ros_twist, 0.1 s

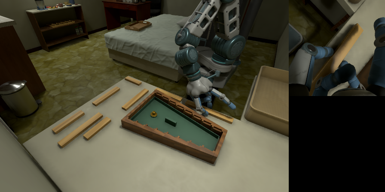R 401 199 18, -3 55 -84, 100 6 0, 29, tips 0 -24 157, 107 0 151, 0 24 157, 23 0 98. Base. Camera 973 308 507, -59 -51 -63, -64 76 -1

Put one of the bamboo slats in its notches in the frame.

twist: {linear: {x: 0.005, y: -0.006, z: 0.019}, angular: {x: 0.00, y: 0.00, z: 0.00}}
gripper: {position: 0.029}
thumb: {thumb_x: 0.000, thumb_y: 0.000, thumb_z: 0.000}
index: {index_x: 0.000, index_y: 0.000, index_z: 0.000}
middle: {middle_x: 0.000, middle_y: 0.000, middle_z: 0.000}
ring: {ring_x: 0.000, ring_y: 0.000, ring_z: 0.000}
cmd_vel: {linear: {x: 0.000, y: 0.000}, angular: {z: 0.00}}
